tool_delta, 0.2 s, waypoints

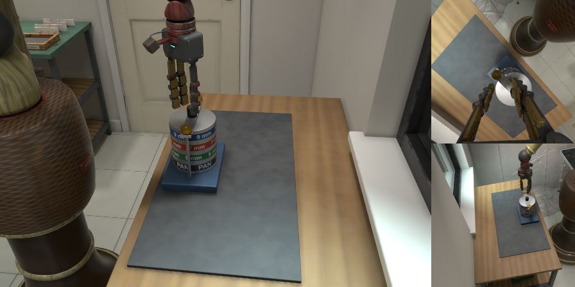R -81 452 835, 0 100 0, -66 0 75, 44. Base. Camera 709, -1 57 82, 100 3 0

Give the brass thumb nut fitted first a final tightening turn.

R512491511500500451500
